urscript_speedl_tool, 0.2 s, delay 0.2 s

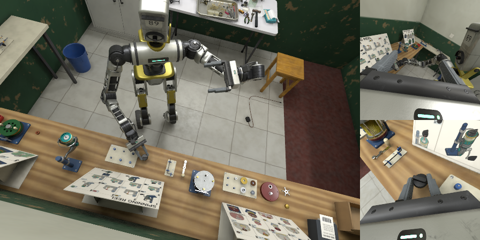R -99 1120 296, 50 57 -65, -79 0 -61, 35. L 191 615 512, -98 15 -10, -13 -19 97, 110. Base. Camera 1161, 10 89 44, 99 -11 0

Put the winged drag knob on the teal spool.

speedl(in_tool([0.021, 0.128, -0.163, -0.29, 0.00, 0.20]), a=5) # right
rq_move(182) # right
speedl(in_tool([0.000, 0.000, 0.000, 0.00, 0.00, 0.00]), a=5) # left
rq_move(0) # left
set_base([0.000, 0.000, 0.00])
